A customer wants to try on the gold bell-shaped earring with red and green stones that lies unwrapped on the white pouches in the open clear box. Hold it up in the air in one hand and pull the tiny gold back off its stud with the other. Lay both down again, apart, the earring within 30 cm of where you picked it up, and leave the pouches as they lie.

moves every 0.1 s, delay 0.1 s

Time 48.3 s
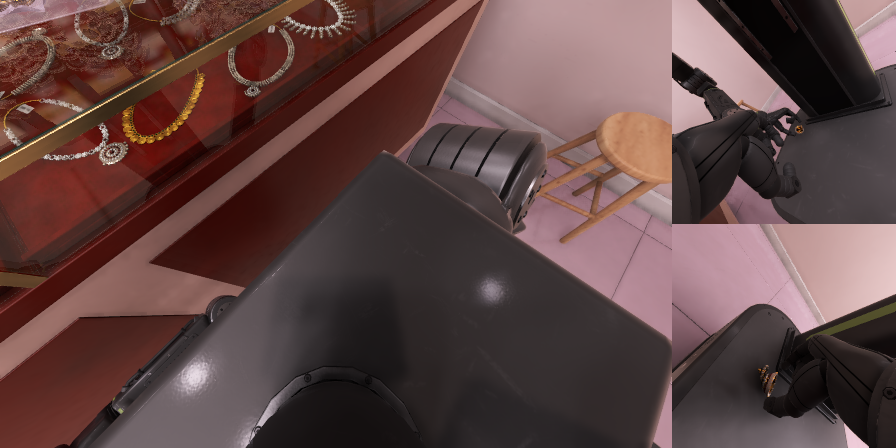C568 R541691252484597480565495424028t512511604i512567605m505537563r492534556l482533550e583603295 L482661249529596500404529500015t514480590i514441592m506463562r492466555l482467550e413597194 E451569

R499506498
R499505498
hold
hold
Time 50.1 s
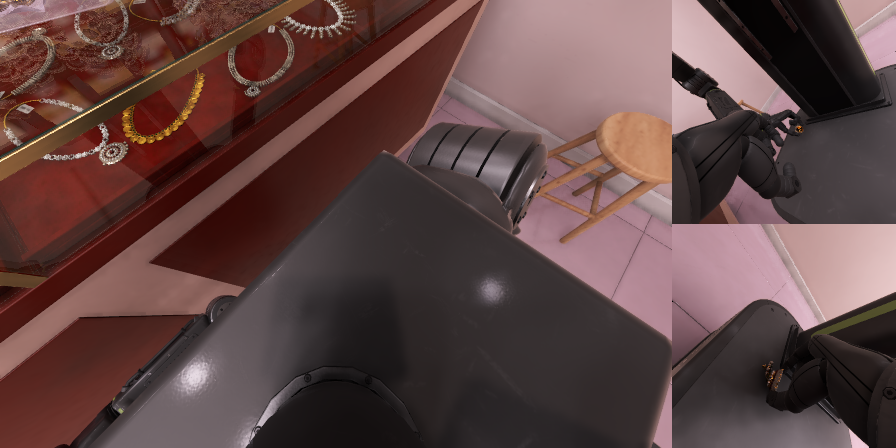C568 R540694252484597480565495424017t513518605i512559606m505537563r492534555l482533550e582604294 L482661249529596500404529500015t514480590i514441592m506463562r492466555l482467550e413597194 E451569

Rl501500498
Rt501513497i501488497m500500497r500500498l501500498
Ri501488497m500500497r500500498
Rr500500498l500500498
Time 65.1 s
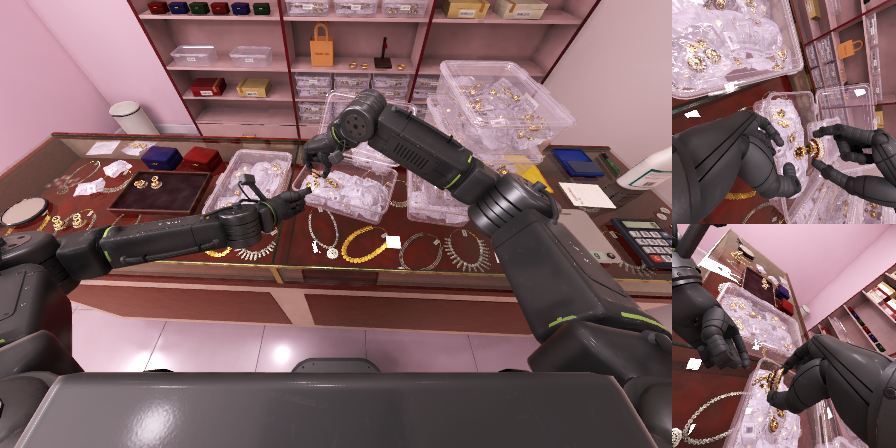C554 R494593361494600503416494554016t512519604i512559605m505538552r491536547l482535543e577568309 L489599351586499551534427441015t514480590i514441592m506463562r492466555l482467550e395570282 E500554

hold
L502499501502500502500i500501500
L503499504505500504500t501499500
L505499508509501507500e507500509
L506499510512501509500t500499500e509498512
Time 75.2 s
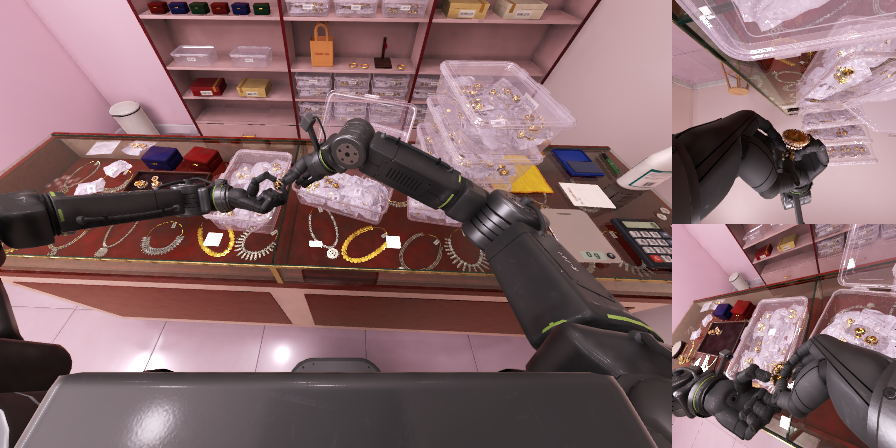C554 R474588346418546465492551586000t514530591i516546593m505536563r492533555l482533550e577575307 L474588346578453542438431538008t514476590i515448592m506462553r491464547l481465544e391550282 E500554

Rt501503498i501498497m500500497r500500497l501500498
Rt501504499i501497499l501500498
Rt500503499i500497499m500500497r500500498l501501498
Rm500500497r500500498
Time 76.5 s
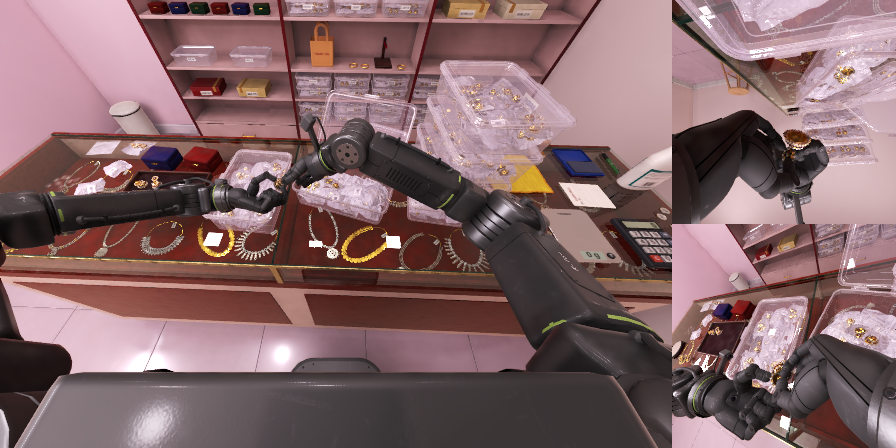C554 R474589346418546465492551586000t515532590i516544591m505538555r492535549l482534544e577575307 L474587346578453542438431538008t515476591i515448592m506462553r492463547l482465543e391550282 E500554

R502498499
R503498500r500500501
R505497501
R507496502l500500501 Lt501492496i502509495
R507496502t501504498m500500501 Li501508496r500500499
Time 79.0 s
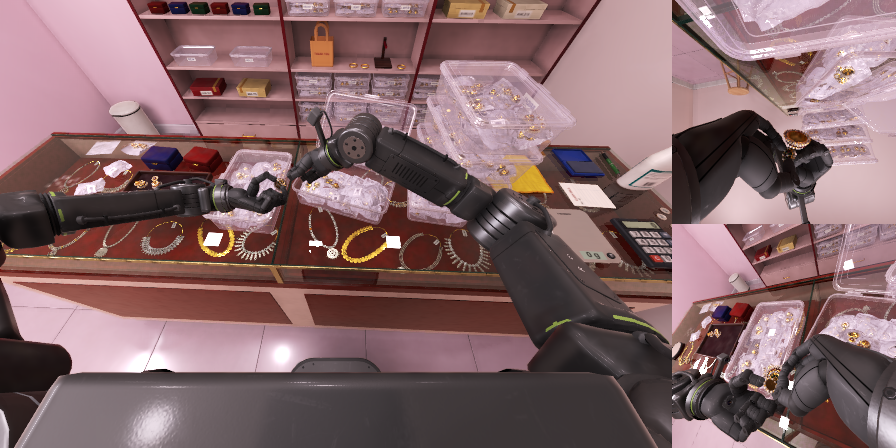C554 R477587348418546465492551586000t514535590i516543591m505538553r492536547l481535543e579574306 L474588346578453542438431538008t515476591i515448592m506462553r492464547l482465543e391550282 E500554

R505497501i501499498m500499503r500499503l501499502
Ri501498498m500499503l500499502
Rt500501499m500499502r500499502l500499502
Ri500498499
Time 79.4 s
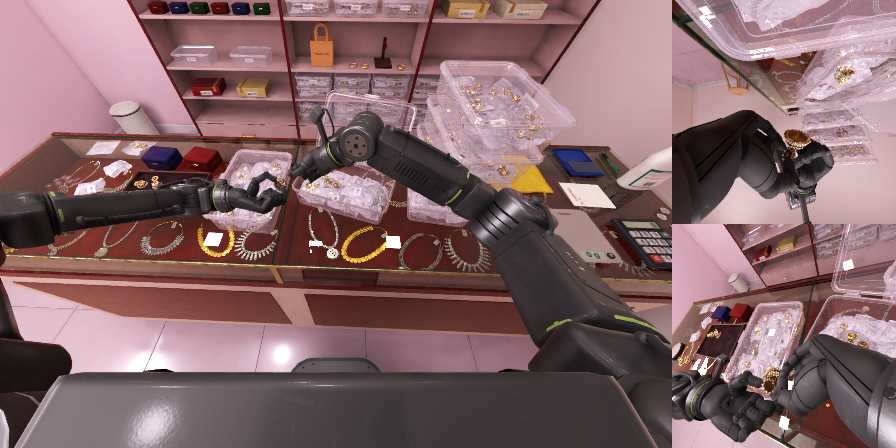C554 R478586349418546465492551586000t515534590i517543591m505537555r491535549l482534544e579574306 L474588346578453542438431538008t515476591i515448592m506462553r492464548l482465543e391550282 E500554

Rm500500501
R504498499t500499500i500501500m500500502r500500501l501500501
R509497500t500495501i499506501m500500504r500500502l501499502
R519495501499500500500t500491501i499510500m500500505l501499503
R529494500498501500500i498510501m500500504r500500502 L503499498
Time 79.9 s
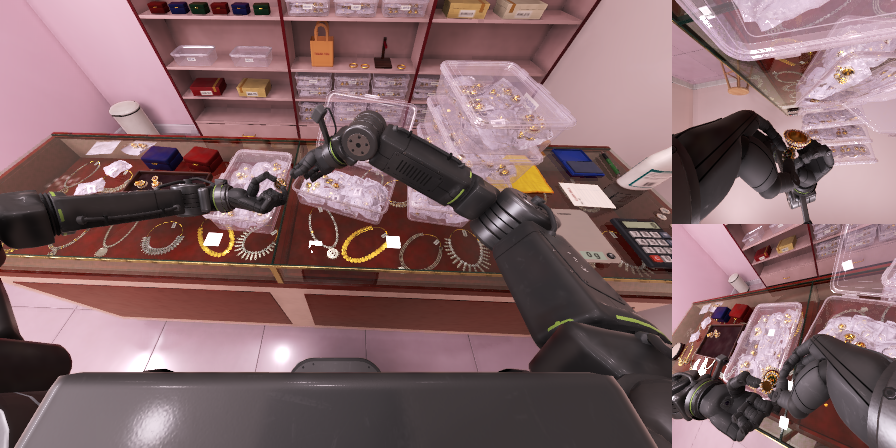C554 R479586349418546465492551586000t514531590i516546592m505537559r492534551l482533547e580574306 L474588346578453542438431538008t515476591i515448592m506462553r492464548l482465543e391550282 E500554

R539496492494503500500i499506500r500500502 L506499496497500502500
R546501482490505500500l500500501 L511500493494500503500
R551508470485507499500r500500502l500500501 L517500488490501505500
R553512462482508499500l500500501 L523501484487501506500e502493503
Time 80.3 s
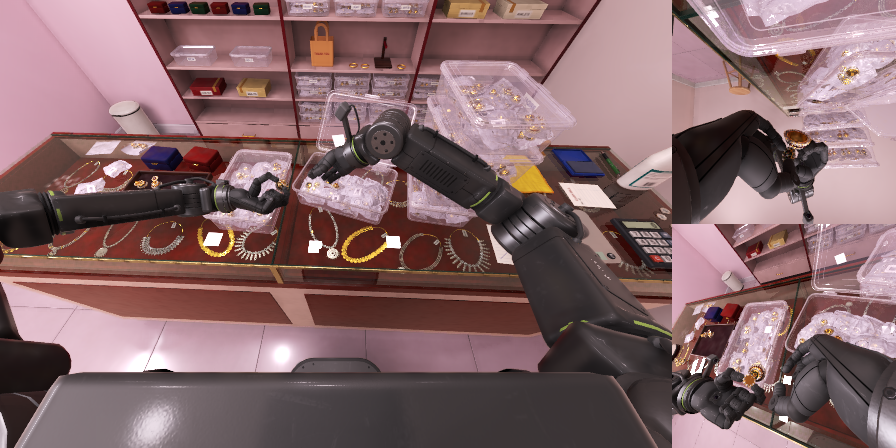C554 R491585347417544465496557582008t514525590i515554592m505537562r492534554l482532549e589573303 L476588345579456543439432540008t515476591i515448592m506462553r492464548l482465543e391549282 E500554

R555515457479509499500 L528501482484502508500e503493505
R555517454478510499500r500499501 L531502481483502509500
R555521455478510499500 L532502482482502509500
R554525457478509499500e546495455 L531503483482502509500
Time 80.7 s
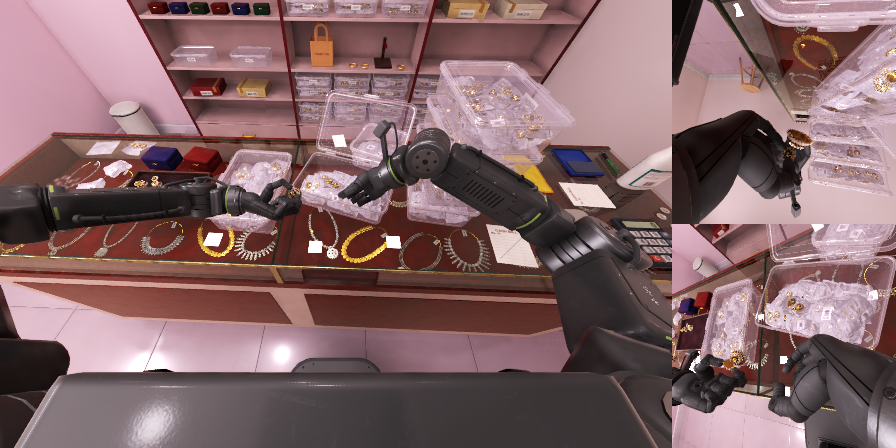C554 R509590334414537466505574567008t514524590i515554592m505537562r492534555l482532550e604575292 L485589340582471548446435553008t515476591i515448592m506462553r492464548l482465543e391547283 E500554

R554530461479509499500 L530505484482501509500e515486517
R553535465480509499500 L529507486482501509500e518485519
R551539468481508499500 L528509488482501510500e521485521
R548539471482508499500 L527510490481502509500
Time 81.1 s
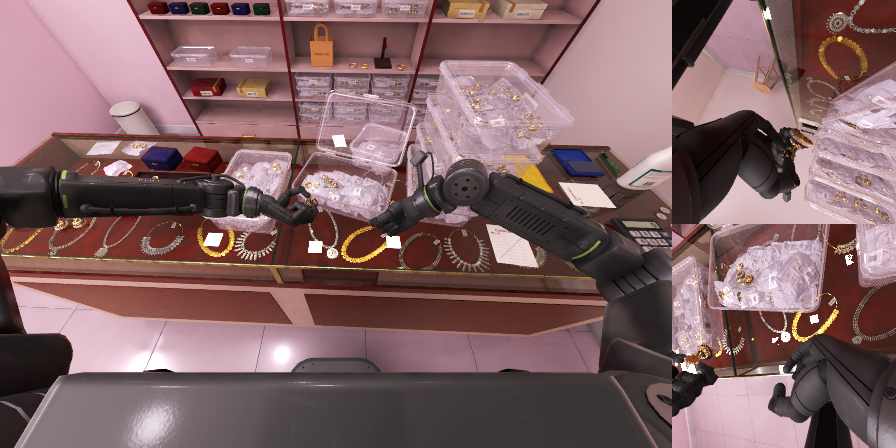C554 R526600322410530468512587548009t514524590i515554592m505537562r492533555l482532550e619573277 L494591335585489551452442566008t515476591i515448592m506462553r492464548l482465543e395542288 E500554

R541534475484506499500 L527511492481502509500
R531526481488505499500 L526511493482502509500
R519516488 L526512493482501509500
R509508493 L524513494482501509500e532489522
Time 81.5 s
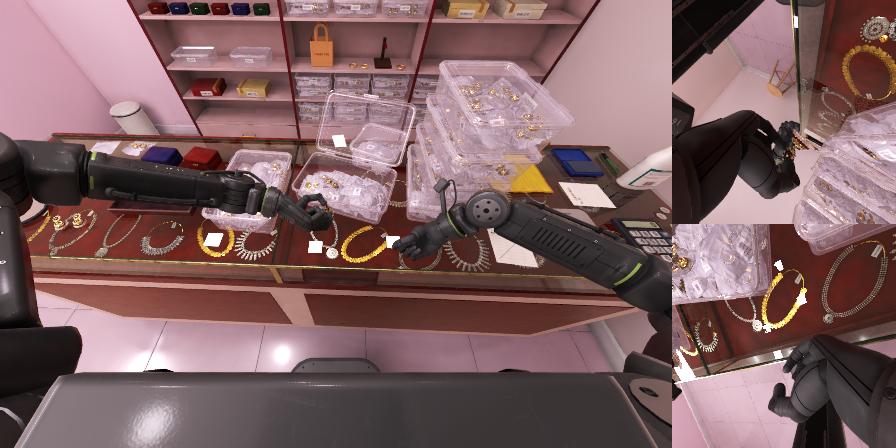C554 R538610315408525469515594532009t514524590i515554592m505537562r492533555l482532550e626570265 L503596333586509550459453578008t515476591i515448592m506462553r492464548l482465543e403537296 E500554

L522516496482501509500e532495521
R500500498499500500500 L520518497482502509500e532501520
L519519498482502509500e530504518
L517518498483502508500e529505516
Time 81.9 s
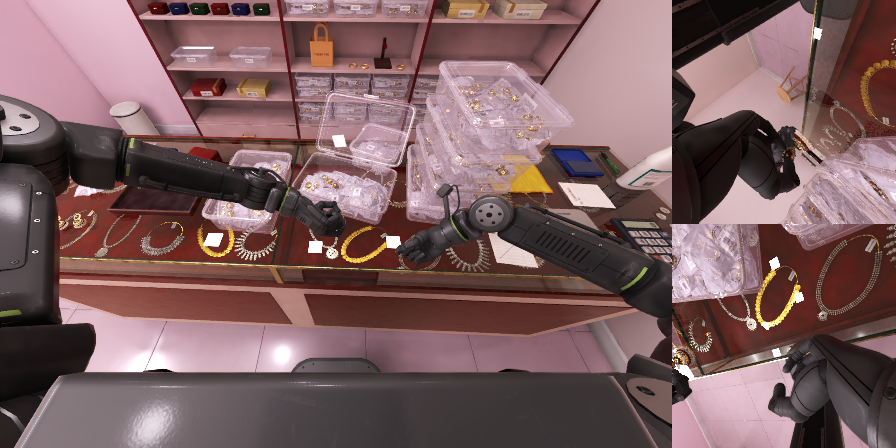C554 R540612314408525469515594530009t514524590i515554592m505537562r492533555l482532550e627569263 L511602332585527545465467587008t515476591i515448592m506462553r492464548l482465543e413535302 E500554

L514515499487501507500e522507512
L510511499490501505500e518504509
L505506499494500503500
hold
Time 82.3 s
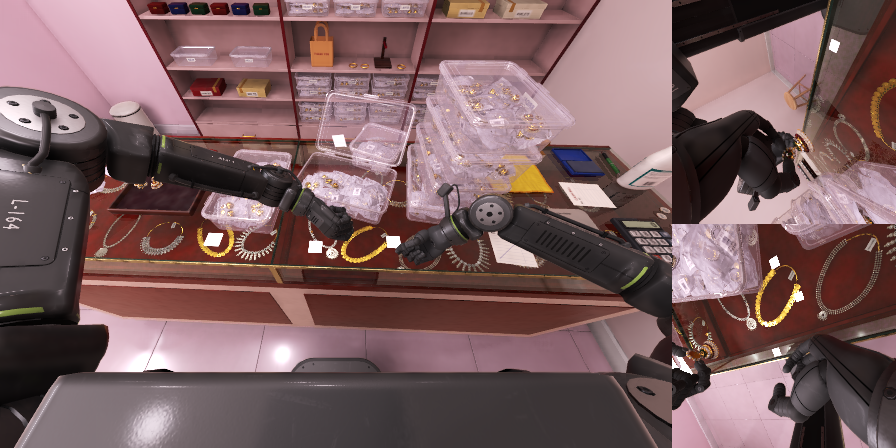C554 R540612314408525469515594530009t514524590i515554592m505537562r492533555l482532550e627570263 L515607331583540538468478592008t515476591i515448592m506462553r492464548l482465543e421537307 E500554

L500501499
hold
hold
hold
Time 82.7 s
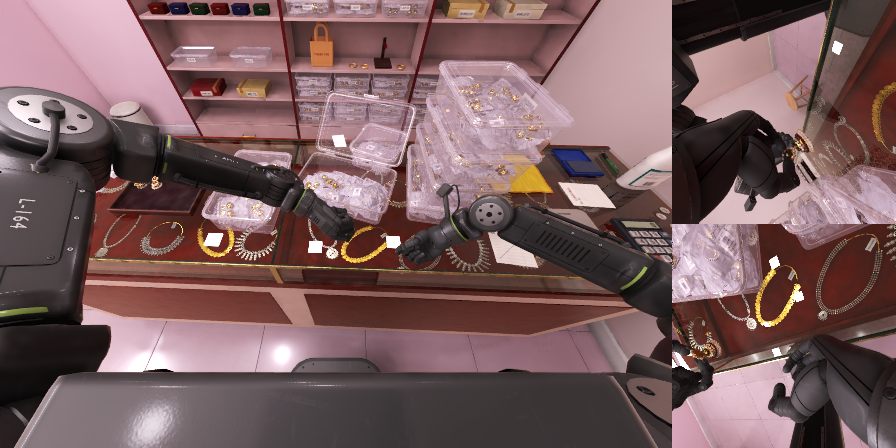C554 R540612314408525469515594530009t514524590i515554592m505537562r492533555l482532550e627570263 L516608331583541538468479592008t515476591i515448592m506462553r492464548l482465543e423537307 E500554

hold
hold
R498500499 L498499499
L497499499
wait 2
R499499499 Lt499496498
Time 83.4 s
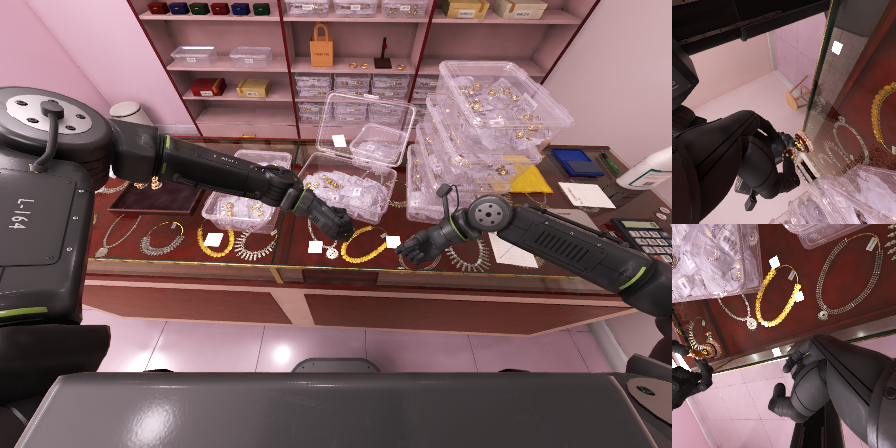C554 R539612314408525469515594530009t514524590i515554592m505537562r492533555l482532550e627570263 L515608331583541538468479592008t515476591i515448592m506462553r492464548l482465543e422537307 E500554

hold
hold
L503503500498500501500
L506508501496500502500e510507505
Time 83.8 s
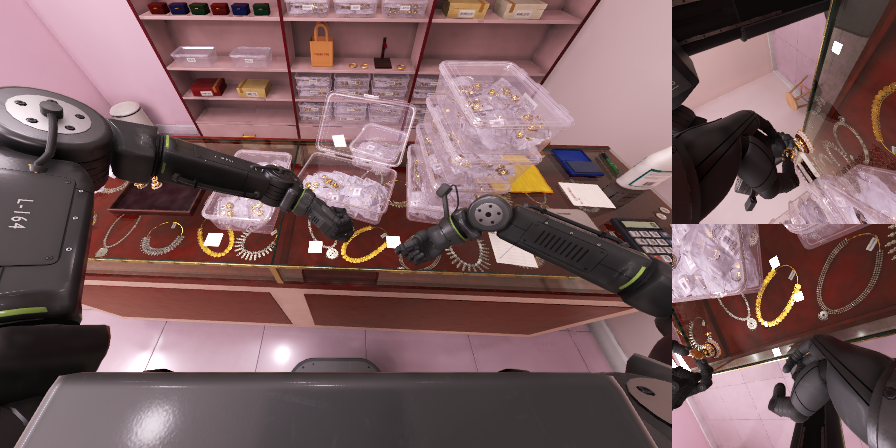C554 R539612314408525469515594530009t514524590i515554592m505537562r492533555l482532550e627570263 L515608331583541538468479592008t514476591i515448592m506462553r492464548l482465543e422537307 E500554

L512516503492501504500e519515509
L517522505489501505500e526520511
L519527505488501506500e529524511
L518528505490501505500e529525510
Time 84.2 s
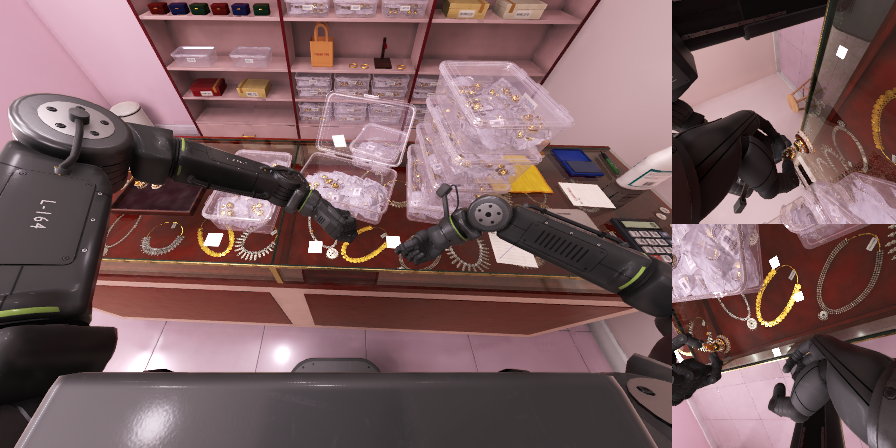C554 R539612314408525469515594530009t514524590i515554592m505537562r492533555l482532550e627570263 L518612333582546534469485594008t514476591i515448592m506462553r492464548l482465543e427540310 E500554

L512527502493500504500e521524506
L506524501496500502500e513523503
L501520499e506521501
L499516499e502520500
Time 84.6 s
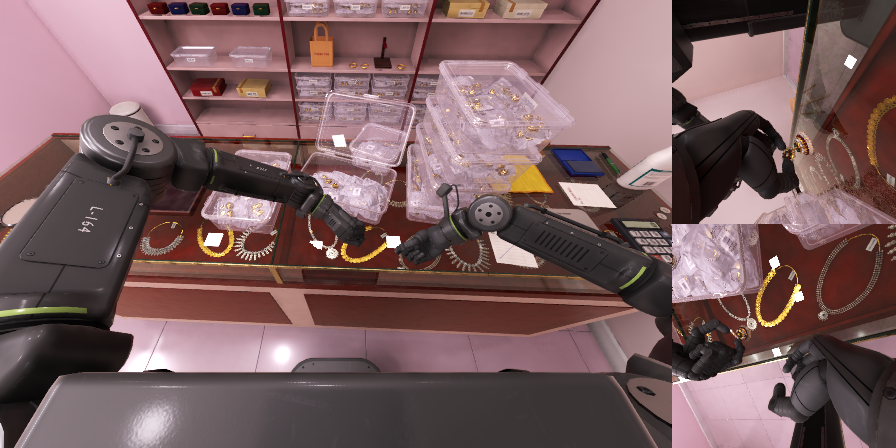C554 R539612314408525469515594530009t514524590i515554592m505537562r492533555l482532550e627570263 L523622334580554528471493595008t514476591i515448592m506462553r492464548l482465543e435548312 E500554

L499512499
L499509499
L499505499
L499503499
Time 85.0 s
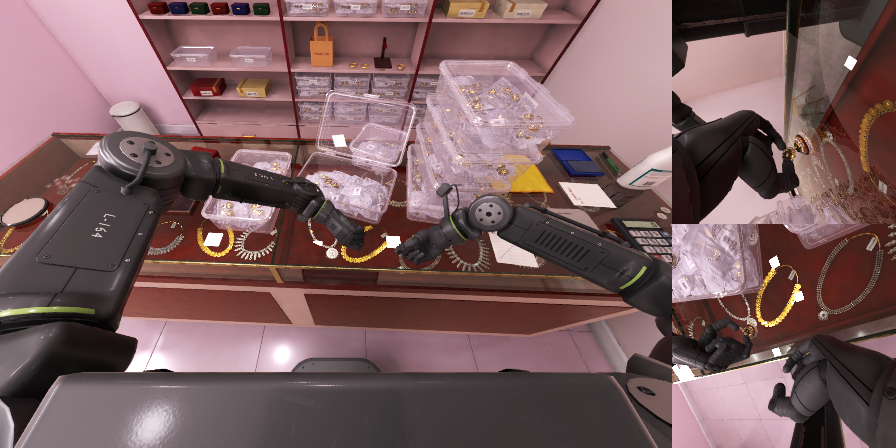C554 R539611314408525469515594530009t514524590i515554592m505537562r492533555l482532550e627570263 L523626334579554528471493595008t514476591i515448592m506462553r492464548l482465543e435552312 E500554

hold
L499501499
hold
hold
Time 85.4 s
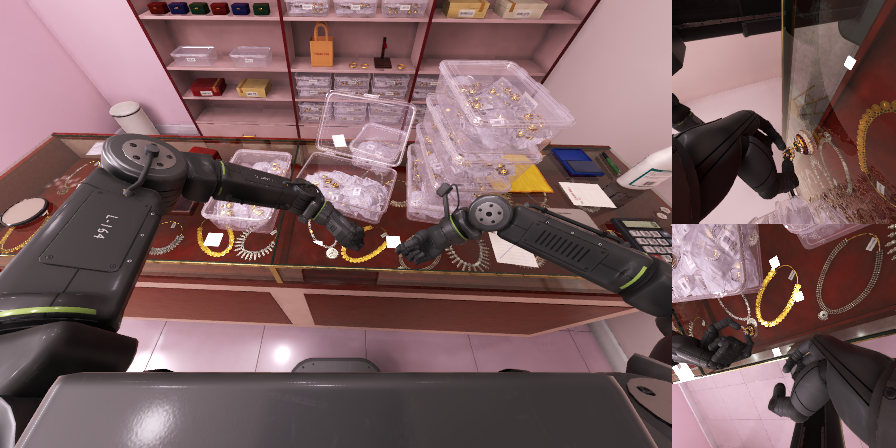C554 R539611314408525469515594530009t514524590i515554592m505537562r492533555l482532550e627570263 L523627334579554528471493595008t513475591i515448592m506462553r492464548l482465543e435553312 E500554

hold
hold
Ri500501500 Lt501497498i501504498
Lt500499499i500501499
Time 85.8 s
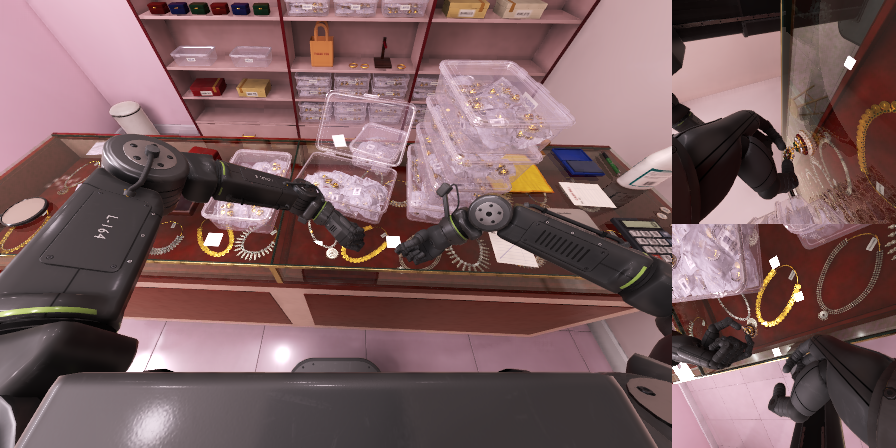C554 R539611314408525469515594530009t514524590i515554592m505537562r492533555l482532550e627570263 L523627334579554528471493595008t513475591i515448592m506462553r492464548l482465543e435553312 E500554

Lt500501500i500499500
Lt500502500i500499500
Lt500503500i500498500
Lt500506501i499492500m500501503r500502502l500500501
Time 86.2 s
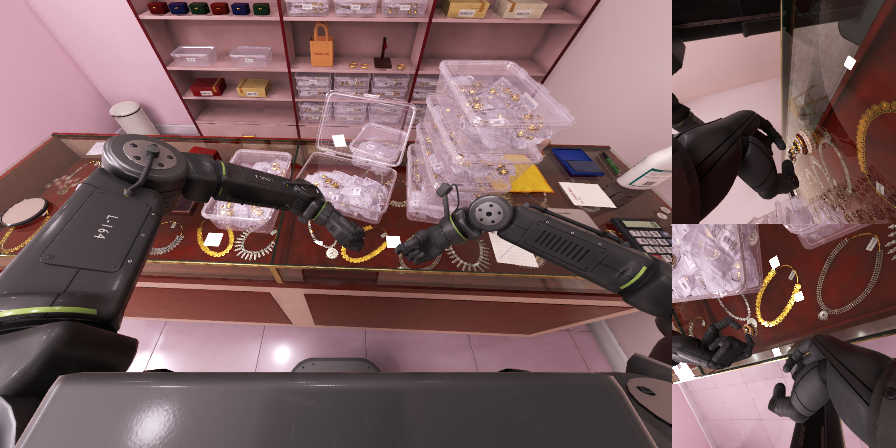C554 R539611314408525469515594530009t514524590i515555592m505537562r492533555l482532550e627570263 L523627334579554528471493595009t513477590i515447592m506462553r492464548l482465543e435553312 E500554

Lt499509501i498489499m500500505r500501503l500502504
Lt500507501m500500505r500503504l500501503
Lt500504500m500500505l501502503
Lm500501504r500502503l501501503
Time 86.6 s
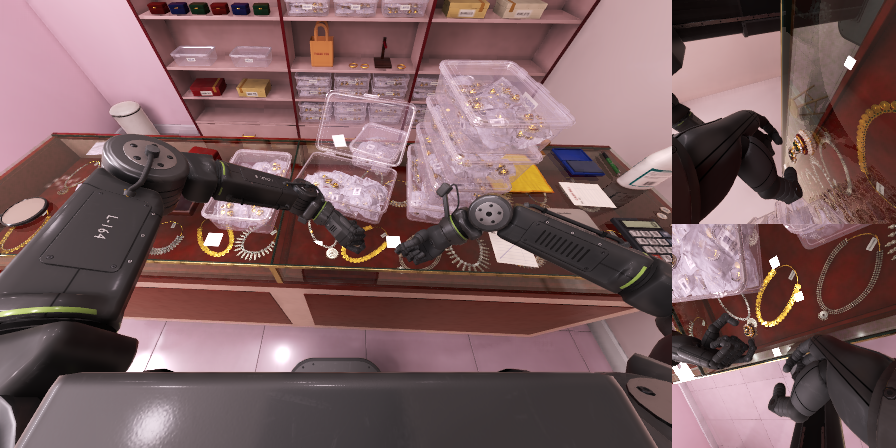C554 R539611314408525469515594530009t514524590i515555592m505537562r492533555l482532550e627570263 L523627334579554528471493595023t513485591i513437591m506462558r492466551l482466546e435553312 E500554

Lt500500499m500501504r500500502
Lr500500502
Ll500500501
L499497498r500500501l500500501
L498494498
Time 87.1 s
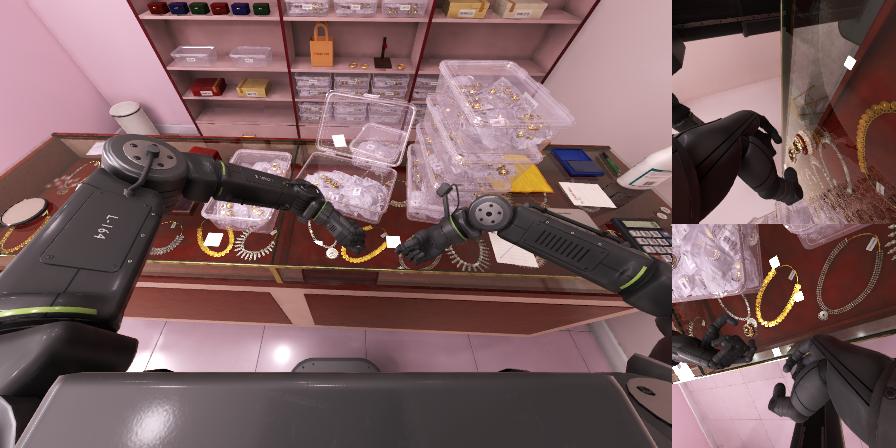C554 R539611314408525469515594530009t514524590i515555592m505537562r492533555l482532550e627570263 L523627334579554528471493595023t513485590i513436591m506463562r492467554l482467549e435553312 E500554

R498499499501500499500 L495487497r500499501
R497499500502499499500 L491480495501501501500
R494499502505496497500 L483472491503502502500
R490499504508492496500 L474466486505504504500
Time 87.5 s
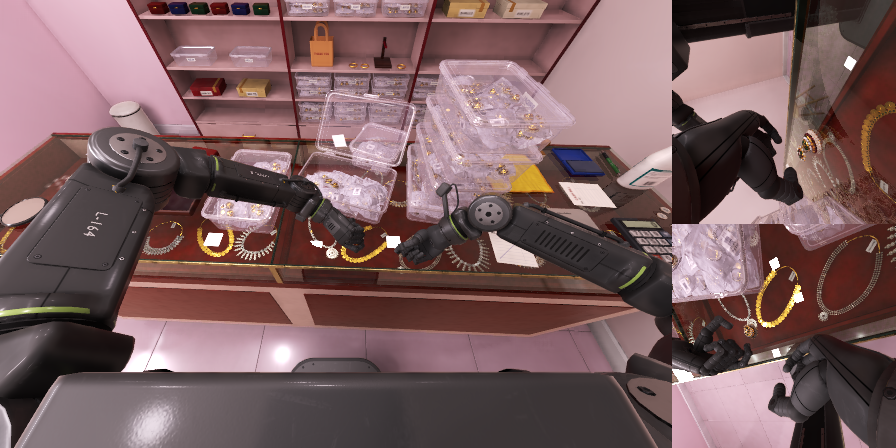C554 R539611314408526469516594531009t514524590i515555592m505537562r492533555l482532550e627570263 L522623333579554528471492595023t513485590i513436591m506463563r492466555l482467550e433551311 E500554

R485498506511488494500 L463461481508506506500e467457487
R481497507514486492500 L454459477511508508500e460454480
R479497508516484491500 L448462474513509509500e453460473
R478497508517484491500 L445468472514510510500e451468468
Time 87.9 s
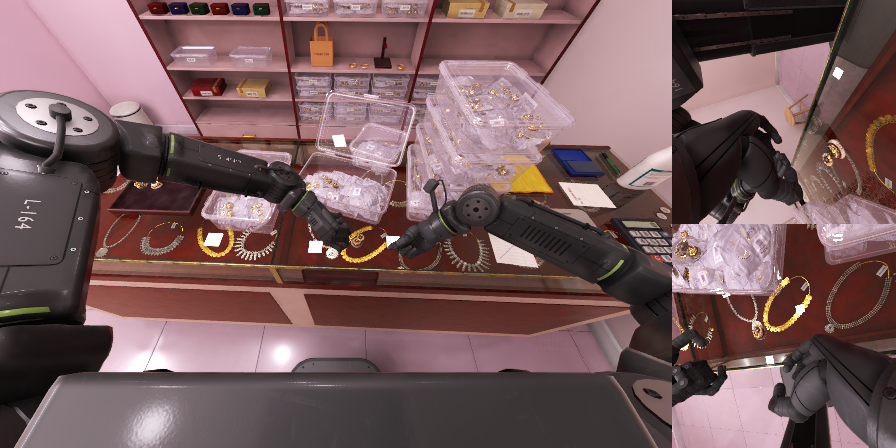C554 R535612316415536461517588544009t514524590i515555592m505537562r492533555l482532550e624572268 L510611327577557529478481596023t513485590i513436591m506463563r492466555l482467550e423538308 E500554

R478497509517483491500 L442481471514511511500e450481465
R478497508517483491500 L440493471514511512500e451492463
R478498508517483490500e482498528 L437505471515511512500e451503460
R478497508517484490500e483493528 L436512471515511512500e451512456
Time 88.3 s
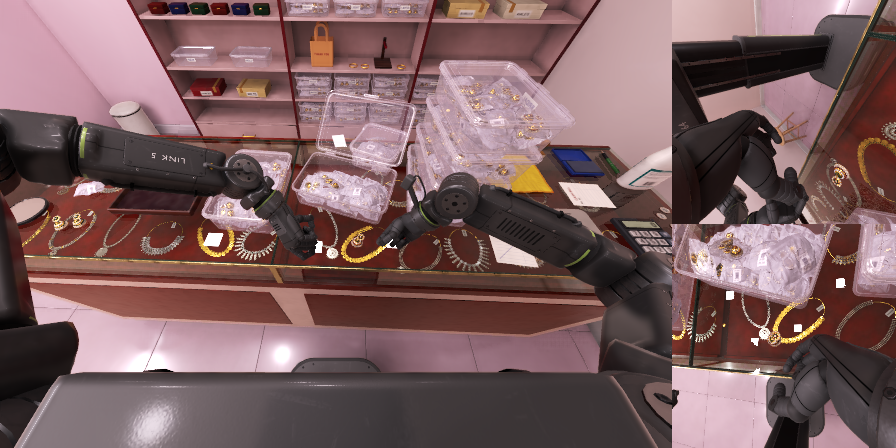C554 R529611319428552455515576563009t514524590i515555592m505537562r492533555l482532550e619574276 L491605318574561530492465593023t513485590i513436591m506463563r492466555l482467550e407529297 E500554

R478497508517484490500e483486529 L437516472515511511500e453520452
R479497508517484491500e483488527 L441516473514510511500e456526450
R479498507517483491500e482488526 L451514478511508510500e465525456
R479498507517483491500e481486526 L464510483508506508500e475521465
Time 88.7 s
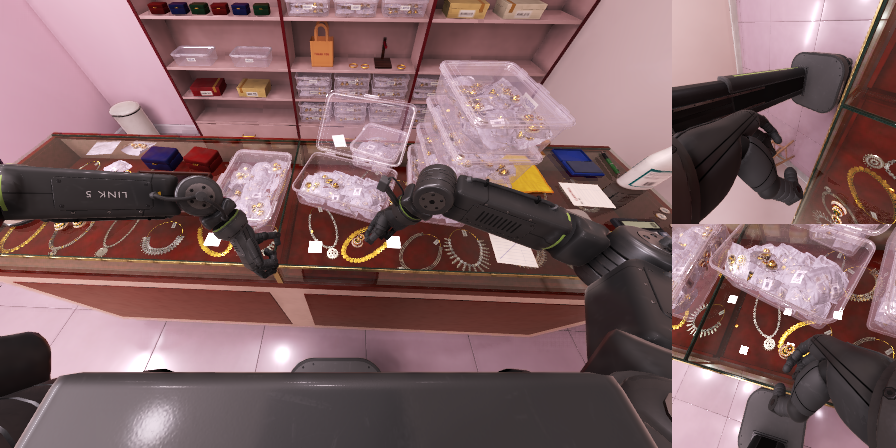C554 R522611322443568454509561579009t514524590i515555592m505537562r492533555l482532550e613571285 L472610310570564532507449586023t513485590i513436591m506463563r492466555l482467550e391534281 E500554

R479499508517483491500e480487525 L479506490
R479500509517483491500e478490524 L490503495
R476502511517483491500e475488525
R473505513517483491500e471489526
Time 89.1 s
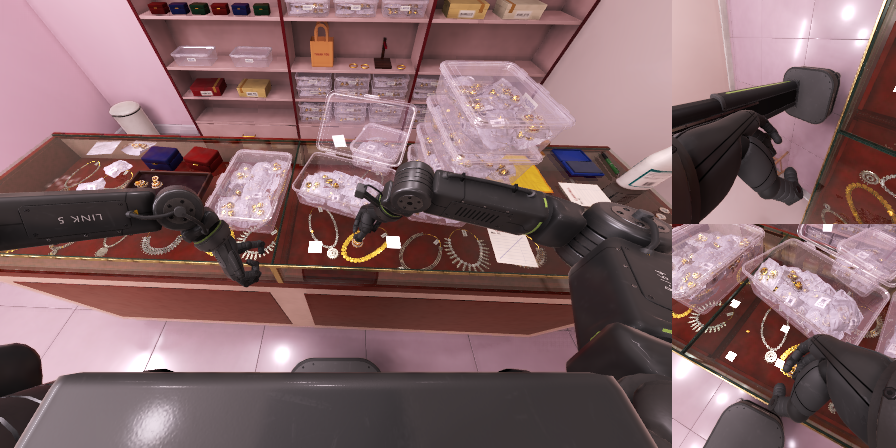C554 R516612325459581459498545589009t514524590i515555592m505537562r492533555l482532550e607567294 L465612307568566533513445583023t513485590i513436591m506463563r492466555l482467550e385540272 E500554

R470509515517484491500e467493525
R468512516517484491500e464499523
R467514518517484491500
R466514518517483491500
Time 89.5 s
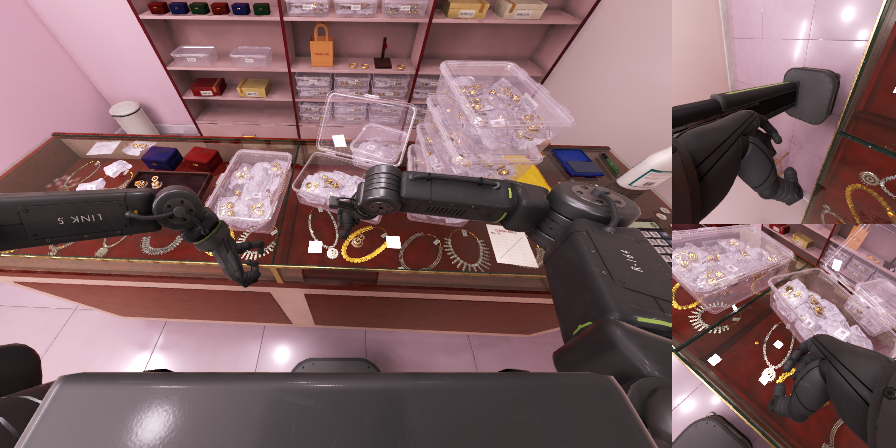C554 R506615330475591469484528595009t514524590i515555592m505537562r492533555l482532550e597565302 L464612307568566532513446583023t513485590i513436591m506463563r492466555l482467550e385540272 E500554

R466515518517483491500
R467515518517483491500
R469515517517484492500
R473516516516485493500
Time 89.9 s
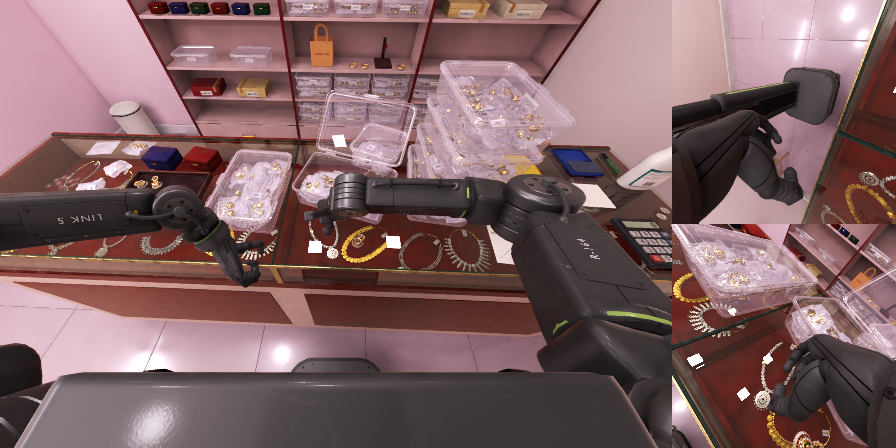C554 R496620337490598483468513594009t514524590i515555592m505537562r492533555l482532550e584566307 L464612307568566532513446583023t513485590i513436591m506463563r492466555l482467550e385540272 E500554

R479516512513488494500
R485516510511490495500
R491514506508493496500
R495510504505495498500
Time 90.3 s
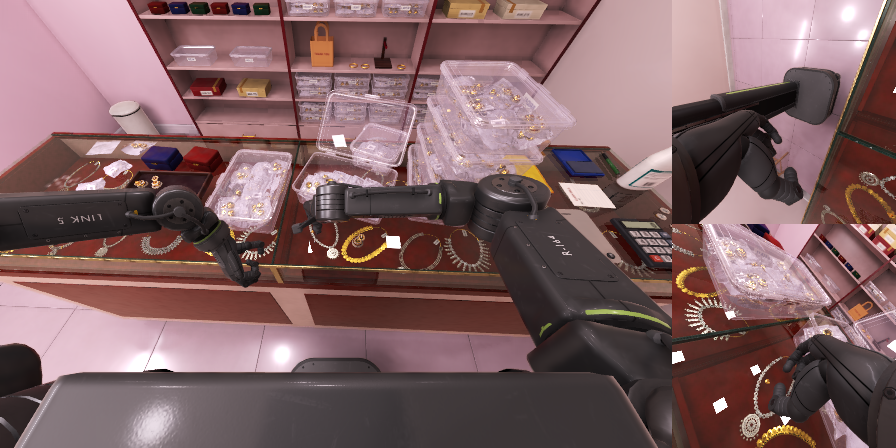C554 R489626342498600496456503590009t514524590i515555592m505537562r492533555l482532550e575568310 L464612307568566532513446583023t513485590i513436591m506463563r492466555l482467550e385540272 E500554

R499506502503497499500
hold
hold
hold
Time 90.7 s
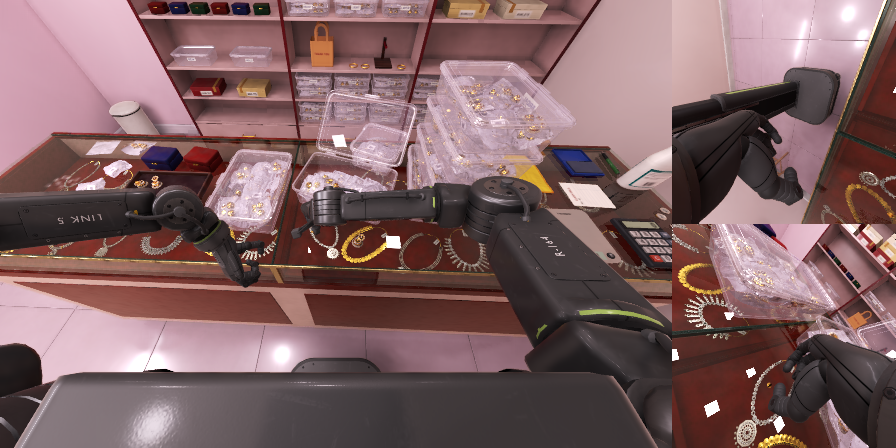C554 R488628343500600500452500588009t514524590i515555592m505537562r492533555l482532550e573569310 L464612307568566532513446583023t513485590i513436591m506463563r492466555l482467550e385540272 E500554

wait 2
R502499499 L502500499
R503499499
hold
L502499499
hold
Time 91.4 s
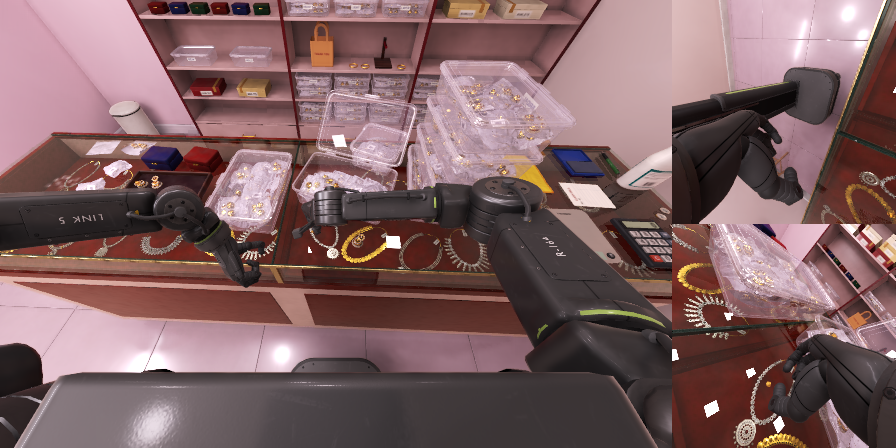C554 R489628343500600500452500588009t514524590i515555592m505537562r492533555l482532550e574569309 L465612307568566532513446583023t513485590i513436591m506463563r492466555l482467550e385540272 E500554

hold
R501502499
R501505499
R501510499
R501513499
